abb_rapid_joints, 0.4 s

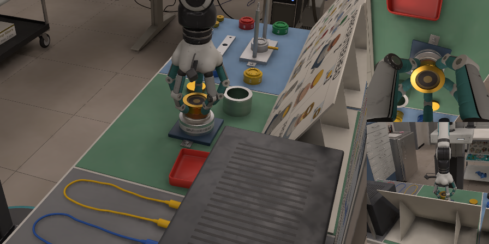R joints -10 49 94 0 37 -128, 621 99 79, 0 -1 -100, -74 67 0, 56, tips 0 -36 147, 34 -10 146, 21 29 146, -21 30 146, -34 -11 146. Torso joints 817. Base. Camera 902 -790 664, -27 78 -57, 95 33 -1
MoveAbsJ [-10.0,49.4,93.6,-0.5,36.9,-127.5], vmax, fine, tool0;
g_MoveTo 55.8;
Set_thumb [0.0,-35.6,146.6];
Set_index [34.2,-10.4,146.1];
Set_middle [21.0,29.1,146.1];
Set_ring [-20.8,29.5,145.9];
Set_little [-34.3,-10.9,145.8];
Set_torso [816.8];
Set_base [0.0,0.0,0.0];

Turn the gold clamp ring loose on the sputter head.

MoveAbsJ [-10.0,49.4,93.8,-0.2,36.8,-164.1], vmax, fine, tool0;
g_MoveTo 40.8;
Set_thumb [0.0,-18.6,140.3];
Set_index [12.5,-5.1,137.1];
Set_middle [7.6,10.2,136.4];
Set_ring [-7.6,12.2,137.0];
Set_little [-12.8,-3.9,137.3];
